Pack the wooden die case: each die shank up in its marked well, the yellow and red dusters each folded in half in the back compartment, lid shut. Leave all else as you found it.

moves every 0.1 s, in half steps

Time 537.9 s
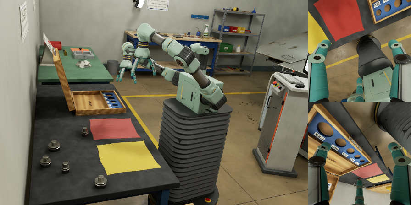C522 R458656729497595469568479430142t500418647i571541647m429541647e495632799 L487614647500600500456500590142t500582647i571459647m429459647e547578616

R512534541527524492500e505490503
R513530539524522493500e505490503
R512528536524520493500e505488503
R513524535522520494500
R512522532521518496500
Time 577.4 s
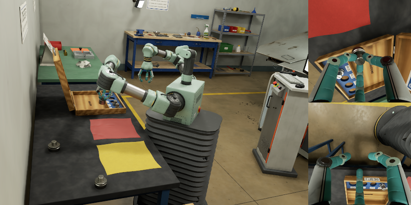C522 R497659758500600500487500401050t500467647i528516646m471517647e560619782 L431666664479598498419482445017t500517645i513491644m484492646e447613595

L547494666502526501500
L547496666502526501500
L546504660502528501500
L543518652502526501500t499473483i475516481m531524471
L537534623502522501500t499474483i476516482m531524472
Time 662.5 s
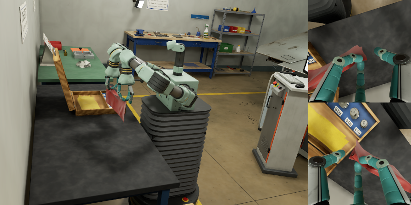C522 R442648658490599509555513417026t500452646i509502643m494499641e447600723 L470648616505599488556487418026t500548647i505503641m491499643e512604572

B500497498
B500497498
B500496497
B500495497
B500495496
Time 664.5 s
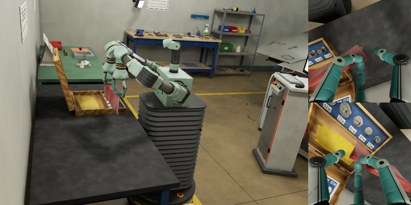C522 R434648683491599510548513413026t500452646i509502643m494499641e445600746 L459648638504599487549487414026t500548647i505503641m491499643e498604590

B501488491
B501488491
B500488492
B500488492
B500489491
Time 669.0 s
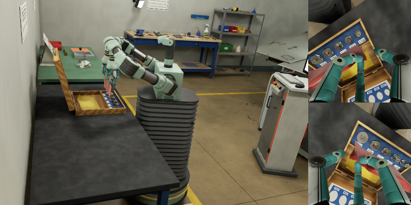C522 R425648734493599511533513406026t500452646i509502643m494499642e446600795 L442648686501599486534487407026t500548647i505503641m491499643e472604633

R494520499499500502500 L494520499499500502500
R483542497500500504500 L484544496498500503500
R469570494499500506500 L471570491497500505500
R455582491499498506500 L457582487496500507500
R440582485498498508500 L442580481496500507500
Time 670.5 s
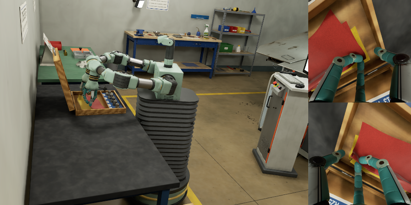C522 R387683721478597507531513406026t500452646i509502643m494499642e437625778 L405683673488597481536486408026t500548647i505503641m492499643e462625634

R451540484499500506500 L450538483
R469524490 L469526490497500505500
R486512497
hold
R503498504499500502500
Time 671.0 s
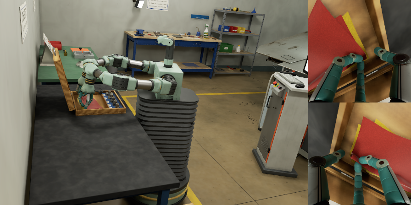C522 R382687719476597506531514406026t500452646i509502643m494499641e438630773 L399687671486597480537486408026t500548647i505503641m492499643e460629635

hold
R503498502
hold
Rt500508500i504506503m494508505 L500496500t500492500i507490506m496494503
R499494502t500512500 L499494502t500488500
R494492499t500512500 L492490498t500488500i506491505
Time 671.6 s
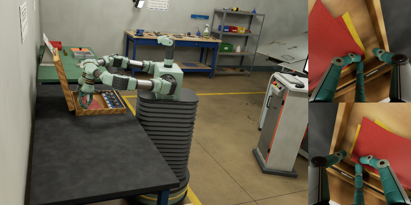C522 R382687719476597506531514406026t500458646i511506645m491503645e438630773 L399687670485597480537486408026t500542647i509497645m490495645e460629635

R482490495t500512500 L483488497t500488500
R477486492t500512500 L476486494t500494499i500499500
R474482493i510506500m489507500 L474482493t500491500i511494501m489494501
R480482496 L479482493i511494500
Lm491495500
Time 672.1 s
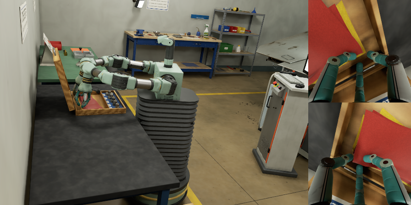C522 R377685717476597506531514406029t500474646i519511646m482510646e439629766 L395685669486597480537486408030t500527647i518490647m481489647e459628638

R497492501 L496490500
hold
hold
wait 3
R505496503
R507496504
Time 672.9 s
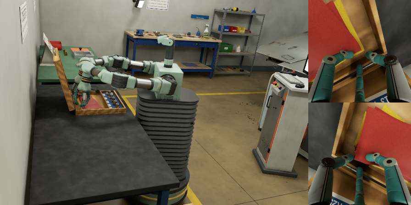C522 R376684717476597506531514406036t500474646i522513646m478513646e440629765 L394684669485597480537486408036t500526647i522487646m477487646e459627638

hold
hold
hold
R515480506 L513480505t500499500m501500500
R524462511t500504498i495497498m505497498 L522462510i499500500
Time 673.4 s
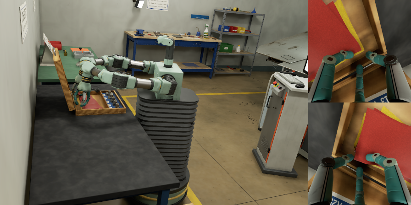C522 R377683717476597506531514406036t500474646i522513646m478513646e440629765 L394683669485597480536486408035t500525647i522487646m478487646e459627638

R531442515t500508497i490494496m510494496 L525442512
R534432526t500511496i487492494m513492494 L520430513498504503500
R545430555497500496500i490494496m510494496 L503414523491514509500
R550442571498500495500t500494503i507504504m493504504 L494414527487520511500
R539464561 L492438523
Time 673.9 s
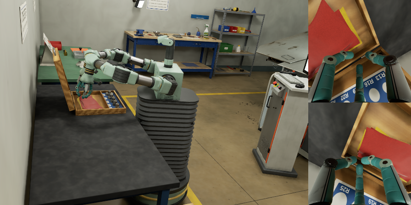C522 R384671725477597506531513406018t500481645i514508644m486508644e439620778 L396669672480595477531484406034t500525647i522487646m478487646e461618639

L496466516
hold
hold
Rm499501500
R503496502
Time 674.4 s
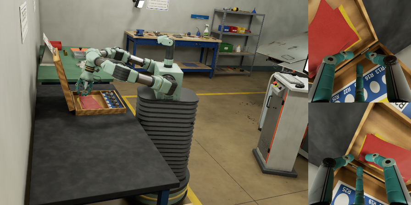C522 R386670728478597506531513406033t500475647i521512647m479512647e439618783 L395667673478595476529482406034t500525647i522487646m478487646e461615641

hold
R505496507 L503494504
R510492515 L502484505498504503500
R521488537499500497500 L492468514494514510500
R543488579497498494500 L473436536481536526500
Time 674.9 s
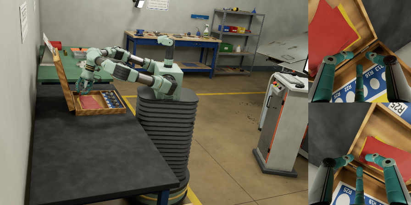C522 R388669730479598506531512406033t500475647i521512647m479513647e439617785 L394664674475594475526482405034t500525647i522487646m478487646e461614641

R565490621496498491500 L455414553472558542500
R581494650495498488500 L444406560468568553500
R588498663496498486500 L445420554474564552500
R589500661497498485500 L450448536481546538500
R587500660499498486500 L457472520
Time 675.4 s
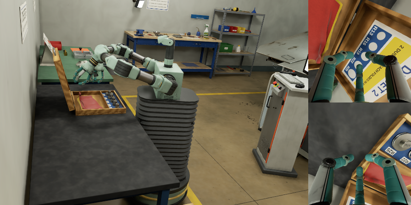C522 R403669760486599503533507406033t500475647i521512647m479513647e443616817 L383649683439576476496467406034t500525647i522487646m478487646e462609642

R588498659499498486500 L472490510497510510500
R589498661498500487500
R589500661496498486500
R590500660496498486500 L503496499
R585502655497498485500 L504496497500500500500
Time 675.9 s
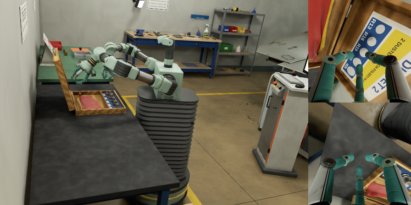C522 R419669792494600500535502406033t500475647i521512647m479513647e459619848 L380648684437574478494467406034t500525647i522487646m478487646e461610643

R578508639499498486500
R560518606
R540524568501500494500
R522518535
hold
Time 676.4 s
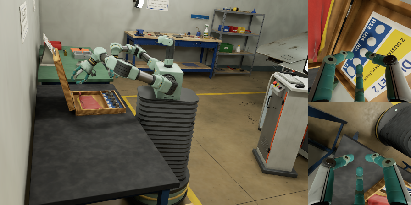C522 R429673810499600500535500406033t500475647i521512647m479513647e473624863 L380648684437574477494466406034t500525647i522487646m478487646e461610643

hold
hold
L503498499
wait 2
R502498497
R499496493 L503498495
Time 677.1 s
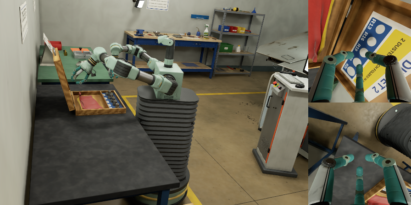C522 R429673810500600500535500406033t500475647i521512647m479513647e474624864 L379648684437574477494466406034t500525647i522487646m478487646e461610643

hold
hold
L504498497
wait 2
R503496499 L504496497
R503488499e497490498 L504488497e496494503
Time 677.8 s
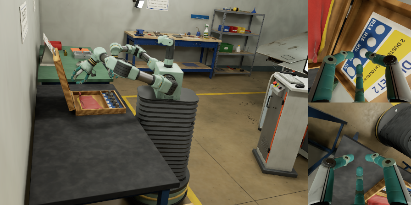C522 R429673810500600500535500406033t500475647i521512647m479513647e473624863 L380648684437574477494466406034t500525647i522487646m478487646e461610643

R503478499e497480498 L502478497e496484503
R502464497e497466498 L503464499e496470503
R504452497e495454497 L503452499e496458503
R504440497e496444495 L504440497e498448503
R503428499e496438495 L504430497e499440506
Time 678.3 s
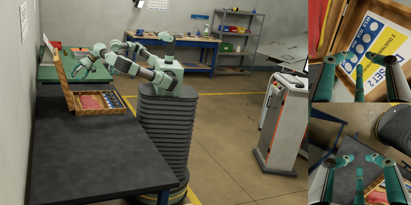C522 R429665810500600500535500406033t500475647i521512647m479513647e473617863 L380640684437574477494466406034t500525647i522487646m478487646e462604643

R501432498e496440495 L502432497e500442504
R501436498e496444495 L501438498e497446505
R501442498e495446497 L501442498e495450504
R503442499e495444497 L503442499e496448503
R504440497e495442497 L503440499e496446503
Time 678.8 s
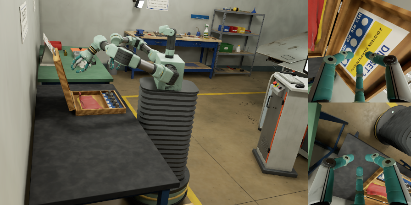C522 R429653810500600500535500406033t500475647i521512647m479513647e473605863 L379628684437574477494466406034t500525647i522487646m478487646e462592643

R504438497e497440498 L504440497e496444503
R504438497e495440497 L504438497e496444503
R504438497e495440497 L504438497e496444503
R503438499e495440497 L504438497e496444503
R501438498e495440497 L504438497e496444503
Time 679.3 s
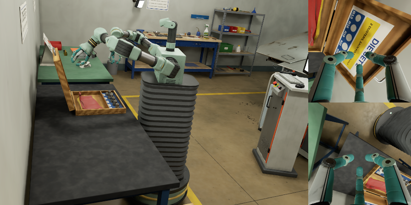C522 R429641810500600500535500406033t500475647i521512647m479513647e473593863 L380616684437574477494466406034t500525647i522487646m478487646e462580643

R501434498e496438495 L504436497e498442503
R502438497e496442495 L504438497e498446503
R504442497e495446497 L501444498e495450504
R504440497e495444497 L503442499e495448504
R503440499e495442497 L503440499e495446504
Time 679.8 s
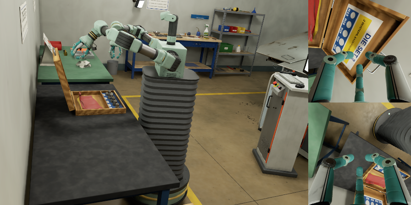C522 R429629810500600500535500406033t500475647i521512647m479513647e473582863 L380605684437574477494466406034t500525647i522487646m478487646e462569643

R503438499e495440497 L504438497e496444503
R504438497e495440497 L504438497e496444503
R504440497e495442497 L504440497e496446503
R504448497e495446497 L504448497e495450502
R504460497e495456497 L504460497e495460502
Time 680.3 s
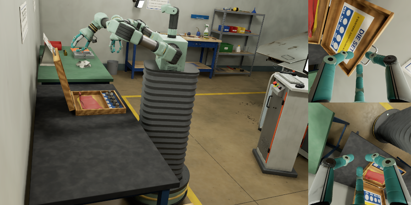C522 R429618810500600500535500406033t500475647i521512647m479513647e473570863 L380593684437574477494466406034t500525647i522487646m478487646e462557643

R503474499e495470497 L502474497e495474502
hold
hold
hold
hold
hold
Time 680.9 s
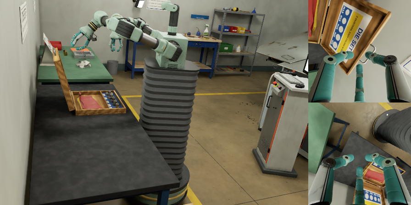C522 R429616810500600500535500406033t500475647i521512647m479513647e474566864 L379591684437574477494466406034t500525647i522487646m478487646e461553643

L477492496
L446488495
R502496497 L408486492
L384486490
L382492489
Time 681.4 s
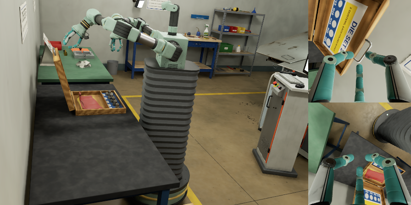C522 R429616810500600500535500406033t500475647i521512647m479513647e473566864 L365590683438575477494467406034t500525647i522487646m478487646e457555650

L399500488
L431506489
hold
hold
hold
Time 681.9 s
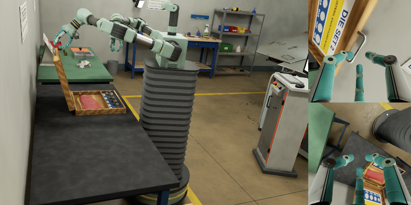C522 R429616810500600500535500406033t500475647i521512647m479513647e473566864 L353591681437575477494467406034t500525647i522487646m478487646e452559661

hold
hold
R496508479499502502500t500505500i496498500m504498500
R486522456497504505500t500511500i495497500m509494500 L503498499
R474544419494506510500t500506500m506496500
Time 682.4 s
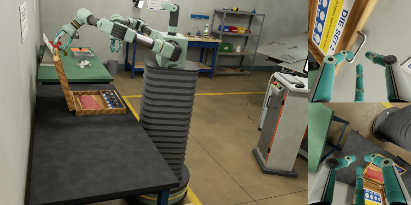C522 R427618806498600499534500406023t500482647i518510647m483510647e472567863 L353591682437574477494466406034t500525647i522487646m478487646e452559661

R464560388492510514500t500506500i495497500m505497500
R457574367490512517500i495497500m503498500
R453580357489514519500t500504498i496498498m505498498
R454582353489514519500t500510496i489494494m512493494
R454582353488514521500t500501500i499499500m501500500
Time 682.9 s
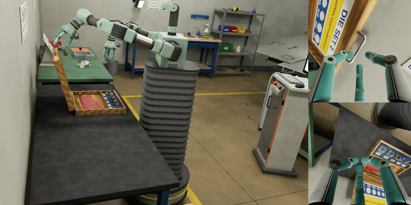C522 R418633780487599494526498404004t500490644i509505644m492505644e457575850 L353591681437574477494466406034t500525647i522487646m478487646e452559661

R452582352488514521500t500498501
R452584352488514521500t500495502
R452584352488514521500e432564380
R452584352490514522500e441566376
R451586354490514522500
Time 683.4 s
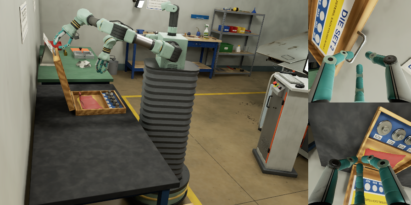C522 R408651751473596489517494402012t500486646i512507647m488507647e442587828 L353591681437574477494466406034t500525647i522487646m478487646e452560661

R449586357491514520500
R450586372489514519500
R452590389491512516500
R453592412
R453594433
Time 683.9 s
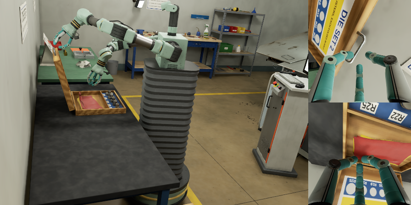C522 R398668727463592486511489401012t500486646i512507647m488507647e437603804 L353591681437574477494467406034t500525647i522487646m478487646e452559661

R450594449
R450592463500500504500
R447572473
R444548481
R440524485
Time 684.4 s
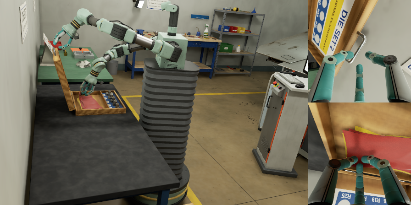C522 R387684719462591486511489401012t500486646i512507647m488507647e439614791 L353591681437574477494467406034t500525647i522487646m478487646e452559661

R439508487
R446492490
R456476494
R478454502
R500434512
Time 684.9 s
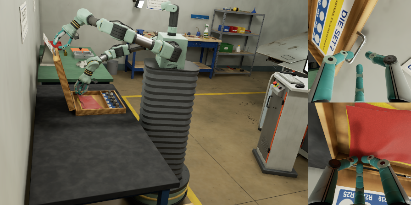C522 R378681717462591486511489401012t500486646i512507647m488507647e439614783 L353591681437574478494467406034t500525647i522487646m478487646e452559661

R525416530500500500500e484446549
R540406543
R545416546
R541432541
R528458527
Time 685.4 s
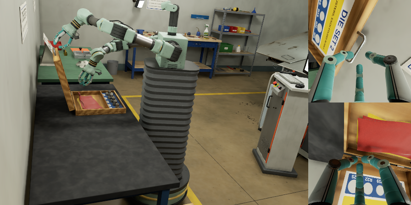C522 R384666725461591486511489401012t500486646i512507647m488507647e436603796 L353591681437574477494467406034t500525647i522487646m478487646e452559661

hold
hold
hold
hold
hold
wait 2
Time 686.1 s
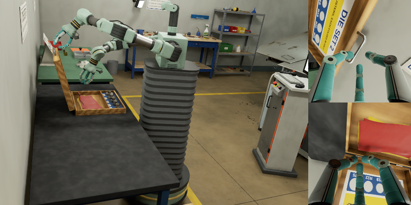C522 R385664726462591486511489401012t500486646i512507647m488507647e436601798 L353591681437574478494467406034t500525647i522487646m478487646e452559661

R503498502
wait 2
R513490521501498498500 L502500501
R524480543503496495500 L498504499
R541464578504492489500 L494510499
R556454605507490483500 L492514498
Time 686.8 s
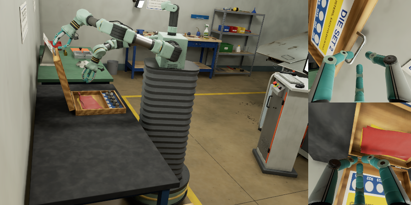C522 R389661733465593487513491401012t500486646i512507647m488507647e436599804 L352592681437574478494467406034t500525647i522487646m478487646e452560661

R568444625507488479500 L488518498
R574440635508486477500 L488520498
R576438639510484478500 L486522497
R578438639510484478500 L485520494
R578438639513484477500 L486518492
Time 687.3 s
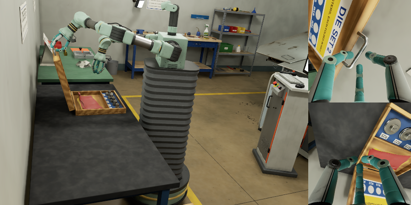C522 R403650760479597490521494402012t500486646i512507647m488507647e442590828 L348596680437574478494467406034t500525647i522487646m478487646e450563664

R578438639511486476500 L490516492
R579440638513484477500e564442599 L494512494
R579440638513484477500 L497508496
R577440634513484477500 L499502497
R571444624512486479500
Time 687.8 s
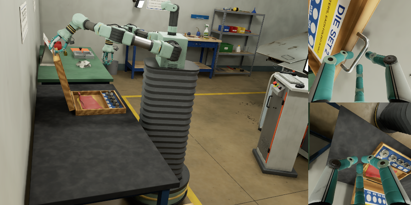C522 R418639788494600496531498405012t500486646i512507647m488507647e455579849 L346599679437574477494466406034t500525647i522487646m478487646e449565666

R558454601509490484500
R544466573
R527478542
hold
hold
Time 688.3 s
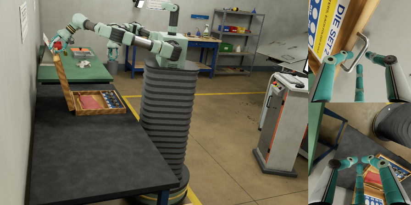C522 R425634800500600499534499406012t500486646i512507647m488507647e465574858 L346599679437574477494466406034t500525647i522487646m478487646e449565666

hold
hold
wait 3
R503498495 L508498498
L509498496
hold
